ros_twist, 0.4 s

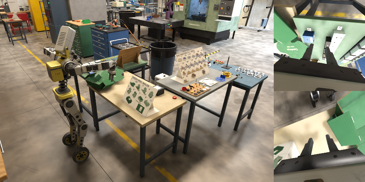R 477 -159 175, -21 1 -98, 7 100 0, 44. L 384 431 201, 46 -7 -88, 13 99 0, 40. Base. Camera -488 -1926 1120, 53 70 -48, 80 -61 0

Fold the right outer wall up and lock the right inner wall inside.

right_twist: {linear: {x: 0.000, y: 0.000, z: 0.000}, angular: {x: 0.00, y: 0.00, z: 0.00}}
right_gripper: {position: 0.044}
left_twist: {linear: {x: 0.011, y: -0.031, z: 0.009}, angular: {x: 0.04, y: 0.01, z: -0.09}}
left_gripper: {position: 0.040}
cmd_vel: {linear: {x: 0.000, y: 0.000}, angular: {z: 0.000}}
